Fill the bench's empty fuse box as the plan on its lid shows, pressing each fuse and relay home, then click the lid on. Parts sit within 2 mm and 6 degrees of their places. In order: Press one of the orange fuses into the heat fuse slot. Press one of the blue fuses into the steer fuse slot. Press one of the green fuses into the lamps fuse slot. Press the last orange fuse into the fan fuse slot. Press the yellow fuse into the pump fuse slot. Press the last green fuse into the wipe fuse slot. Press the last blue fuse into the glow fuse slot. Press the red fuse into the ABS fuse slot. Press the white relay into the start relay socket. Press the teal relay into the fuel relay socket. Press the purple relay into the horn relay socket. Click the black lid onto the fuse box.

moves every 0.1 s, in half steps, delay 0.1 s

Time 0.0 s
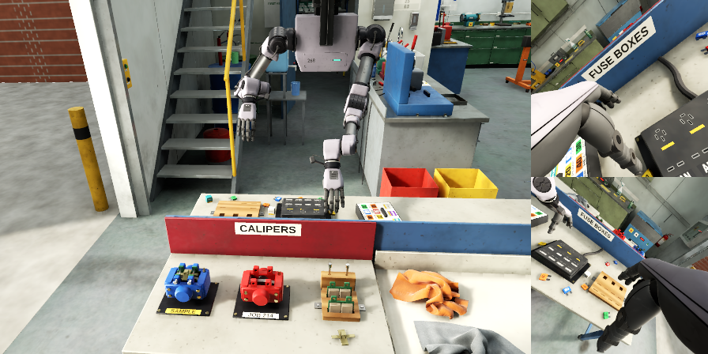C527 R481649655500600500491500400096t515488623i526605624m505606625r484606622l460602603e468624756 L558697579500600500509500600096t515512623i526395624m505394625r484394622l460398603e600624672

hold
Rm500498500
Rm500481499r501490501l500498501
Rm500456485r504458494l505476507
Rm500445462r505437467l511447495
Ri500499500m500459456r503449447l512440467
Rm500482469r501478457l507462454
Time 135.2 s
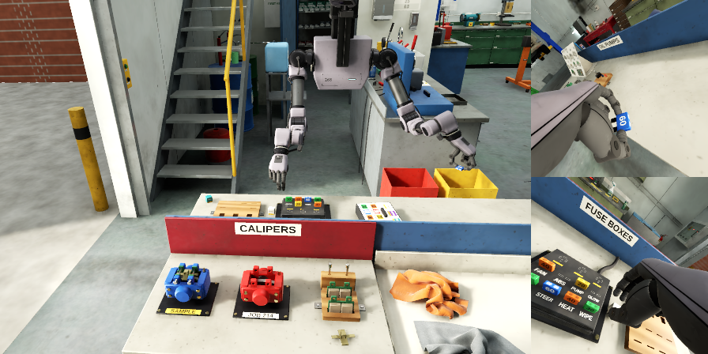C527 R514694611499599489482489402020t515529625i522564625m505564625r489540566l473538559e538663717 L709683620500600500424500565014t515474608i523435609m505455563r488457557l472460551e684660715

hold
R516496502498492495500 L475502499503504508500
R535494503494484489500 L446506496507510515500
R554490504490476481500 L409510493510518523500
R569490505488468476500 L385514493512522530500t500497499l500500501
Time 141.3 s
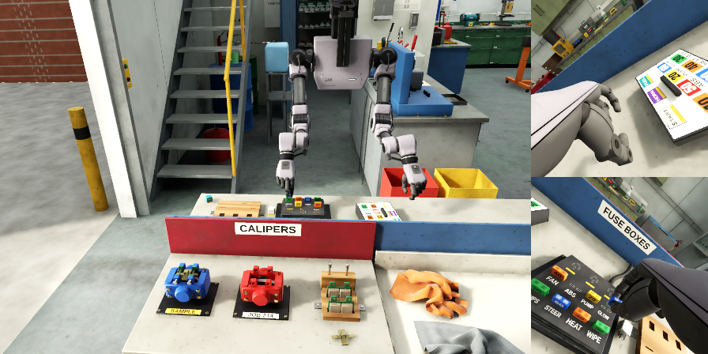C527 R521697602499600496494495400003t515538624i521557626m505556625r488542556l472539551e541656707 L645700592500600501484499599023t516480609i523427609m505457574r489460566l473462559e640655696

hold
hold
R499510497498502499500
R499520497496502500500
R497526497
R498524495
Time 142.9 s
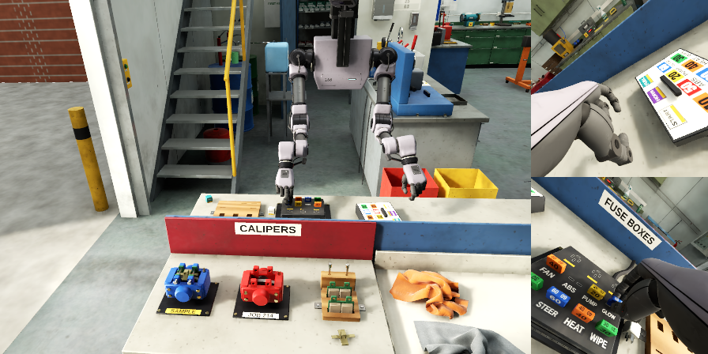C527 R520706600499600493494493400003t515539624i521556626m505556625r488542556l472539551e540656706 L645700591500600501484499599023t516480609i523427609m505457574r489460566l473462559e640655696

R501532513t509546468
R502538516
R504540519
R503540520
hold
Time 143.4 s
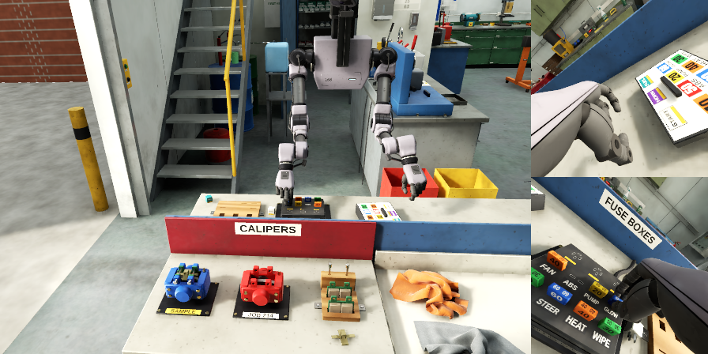C527 R520708601498600491494491401002t514540623i521556625m505556625r488543556l472540551e540657708 L645700591500600500484500599023t516480609i523427609m505457574r489460566l473462559e640655696

R504540519
hold
R504538519t506537479i498479490m500482490
R502526511504500500500t502514495i499493497m500493497
R502514507503500499500t500499500i500501500m500499500
R501506503500500500500m500501500
R500498500t500499500
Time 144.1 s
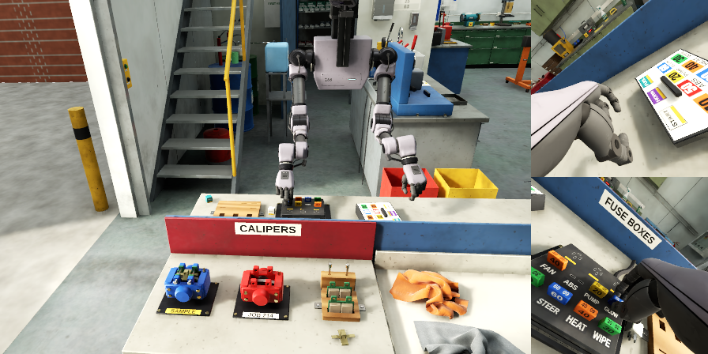C527 R520708601498600491494491401004t514539623i521558626m505558625r488543556l472540551e540657708 L645700591500600500484499599023t516480609i523427609m505457574r489460566l473462559e640655696

R500480500i500500499
R498462499t500498499i500502499m500502499
R501446498t500493500i501506500m500506500r500499503l500499502
R500442500t501492500i501506500m500507500r500498506l500498505
R500454500t501494501i500503500m500504500r500497507l501498506
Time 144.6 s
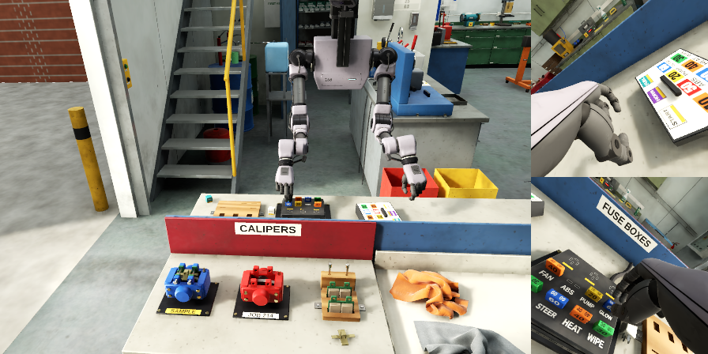C527 R520702601498600491494491401011t514535623i522561625m505561625r488543557l472540552e540657708 L645700592500600501484499599023t516480609i523427609m505457574r489460566l473462559e640655696

R500468500m500500501r500499505
R500484500m500499501r500500504l500499503
Rm500499500l500500502
Rr500500502
hold
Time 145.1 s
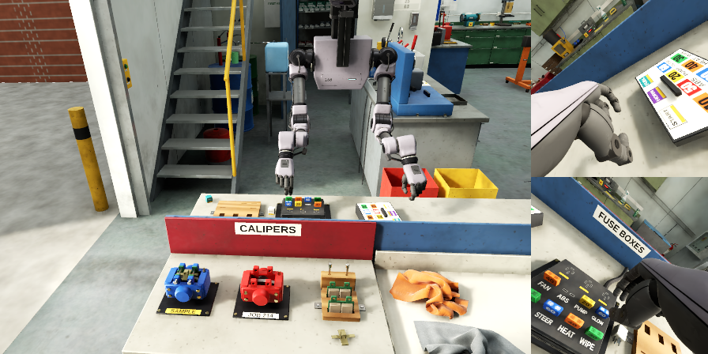C527 R520694601498600491494491401020t515529624i522564625m505564625r489540565l473538559e540657707 L645700592500600501484499599023t516480609i523427609m505457574r489460566l473462559e640655696

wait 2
B502498498
B507492492
B513483482
B520473472
B527465464
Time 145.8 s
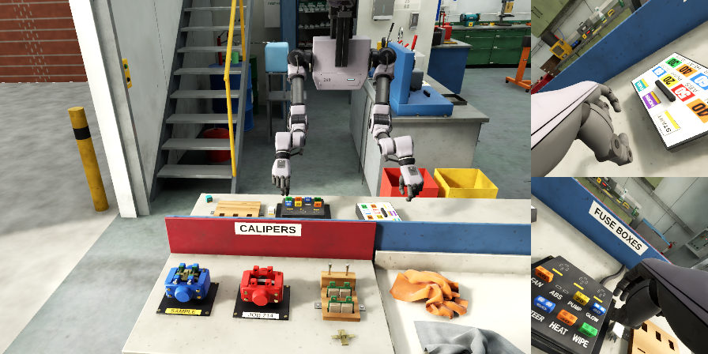C527 R514695600498600491491491401020t515529624i522564625m505564625r489540566l473538559e536657706 L639700589500600501486499599023t516480609i523427609m505457574r489460566l473462559e635655693

B533458457
B536452451
B539447447
B541444443
B541443442
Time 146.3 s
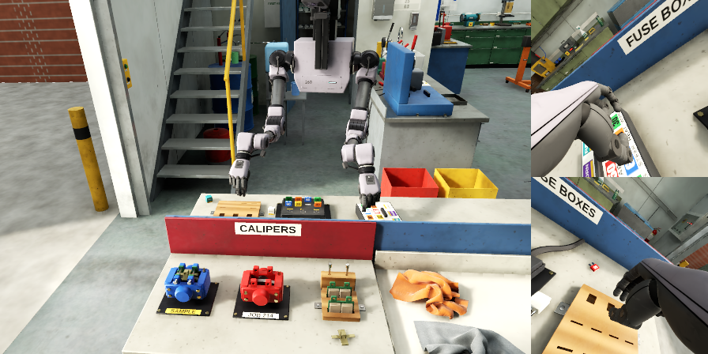C527 R465695602497600491476491403020t515529624i522564625m505564625r489540566l473538559e504657703 L586700571500600501502499600023t516480609i523427609m505457574r489460566l473462559e600655674

B541443442
B540445445
B537450449
B533456454
B528463462
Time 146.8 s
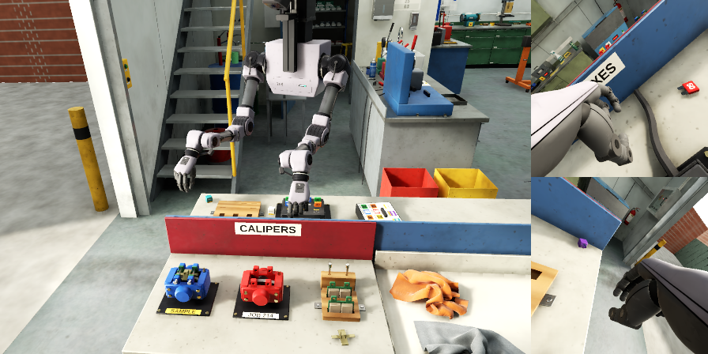C527 R405694615495600492457491410020t515529624i522564625m505564625r489540566l473538559e463657706 L517700560500600501521499598023t516480609i523427609m505457574r489460566l473462559e552655659

B522472471
B516480479
B509489488
hold
hold
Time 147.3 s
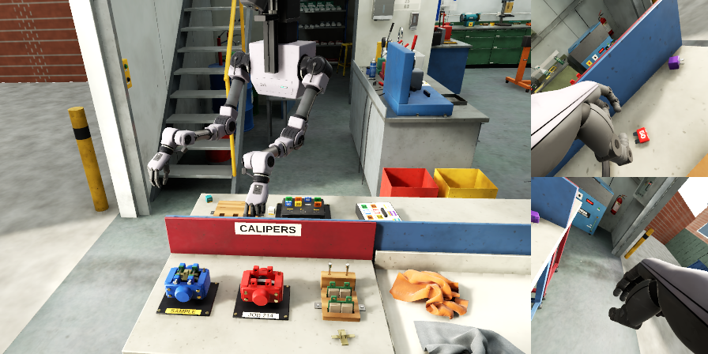C527 R376694626494600493449491415020t515529624i522564625m505564625r489540566l473538559e443657711 L483700560500600501531499595023t516480609i523427609m505457574r489460566l473462559e527655655

hold
hold
hold
hold
hold
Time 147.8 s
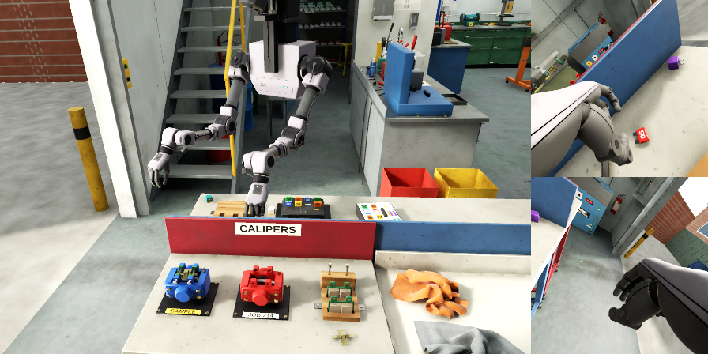C527 R377694626494600493449491415020t515529624i522564625m505564625r489540566l473538559e443657711 L483700560500600501531499595023t516480609i523427609m505457574r489460566l473462559e527655655

L500530500
L502562501500498500500
L506586502500496500500
L504586501497496501500
L502576501
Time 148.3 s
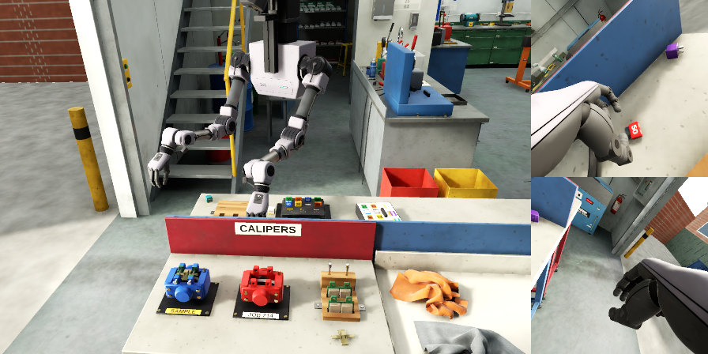C527 R377695626494600493449491415020t515529624i522564625m505564625r489540566l473538559e443657711 L484713560500600501530499596023t516480609i523427609m505457574r489460566l473462559e527655655

L500554500
L500534500
L500520500
L500510500
hold
